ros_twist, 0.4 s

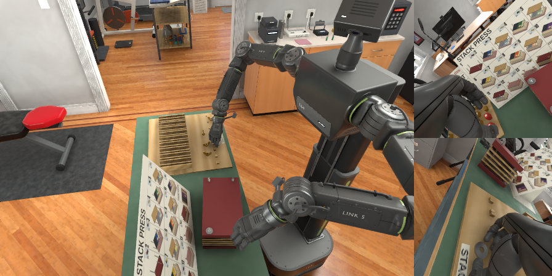R 375 -306 6, 0 0 -100, 57 82 0, 18, tips 14 18 91, 14 61 92, 5 37 62, -8 33 55, -18 33 50. L 541 304 267, 0 0 -100, -99 17 0, 34, tips 12 -16 104, 17 -62 106, 4 -62 105, -11 -63 102, -23 -65 92. Base. Camera 744 572 922, -24 -70 -68, -94 35 -2

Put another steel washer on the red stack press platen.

right_twist: {linear: {x: 0.000, y: 0.000, z: 0.000}, angular: {x: 0.00, y: 0.00, z: 0.00}}
right_gripper: {position: 0.009}
right_thumb: {thumb_x: 0.003, thumb_y: 0.005, thumb_z: 0.000}
right_index: {index_x: 0.002, index_y: -0.015, index_z: 0.000}
right_middle: {middle_x: 0.000, middle_y: 0.000, middle_z: 0.000}
right_ring: {ring_x: 0.000, ring_y: 0.000, ring_z: 0.000}
right_little: {little_x: 0.000, little_y: 0.000, little_z: 0.000}
left_twist: {linear: {x: 0.000, y: 0.000, z: 0.000}, angular: {x: 0.00, y: 0.00, z: 0.00}}
left_gripper: {position: 0.034}
left_thumb: {thumb_x: 0.000, thumb_y: 0.000, thumb_z: 0.000}
left_index: {index_x: 0.000, index_y: 0.000, index_z: 0.000}
left_middle: {middle_x: 0.000, middle_y: 0.000, middle_z: 0.000}
left_ring: {ring_x: 0.000, ring_y: 0.000, ring_z: 0.000}
left_little: {little_x: 0.000, little_y: 0.000, little_z: 0.000}
cmd_vel: {linear: {x: 0.000, y: 0.000}, angular: {z: 0.000}}
